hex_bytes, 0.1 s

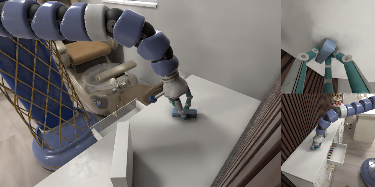R 151 406 410, 40 91 -8, 18 0 98, 17, tips 0 -32 153, 9 5 147, -6 4 147. Camera 1217, -2 62 79, 100 4 0

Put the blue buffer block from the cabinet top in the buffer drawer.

7D38017A17F87F5801FBC800800800800800800800800800
